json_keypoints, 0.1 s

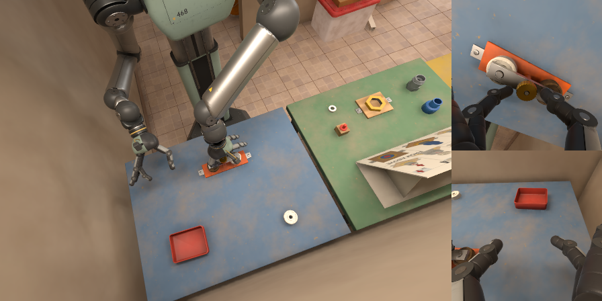R 423 -364 147, 82 -2 -57, -3 -100 0, 72, tips 0 -46 145, 23 100 131, 0 44 146, -23 100 131. L 460 -135 70, 0 0 -100, 27 -96 0, 40, tips 0 29 144, 23 -102 129, 0 -28 147, -23 -103 129. Base. Camera 799 -196 903, -40 9 -91, 45 88 -11
{"right": {"points": [323.9, -361.2, 214.7, 423.9, -317.7, 146.9, 421.5, -409.3, 146.4], "thumb": [0.0, -45.7, 145.1], "index": [23.0, 100.0, 131.5], "middle": [0.0, 43.6, 146.4], "ring": [-23.0, 100.0, 131.5]}, "left": {"points": [459.7, -135.2, 189.5, 467.6, -164.1, 69.6, 451.6, -106.6, 69.5], "thumb": [0.0, 29.3, 144.5], "index": [23.0, -101.9, 129.5], "middle": [0.0, -28.1, 146.5], "ring": [-23.0, -102.6, 129.0]}, "base": [0.0, 0.0, 0.000]}

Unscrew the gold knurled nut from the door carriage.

{"right": {"points": [323.9, -361.1, 214.8, 424.0, -317.4, 147.0, 421.5, -409.5, 146.6], "thumb": [0.0, -45.5, 145.3], "index": [23.0, 103.5, 128.1], "middle": [0.0, 43.9, 146.4], "ring": [-23.0, 103.5, 128.1]}, "left": {"points": [460.2, -135.2, 189.6, 453.6, -164.1, 69.6, 466.3, -106.1, 69.6], "thumb": [0.0, 29.3, 144.4], "index": [23.0, -102.2, 129.2], "middle": [0.0, -27.8, 146.4], "ring": [-23.0, -102.1, 129.6]}, "base": [0.1, 0.1, 0.000]}
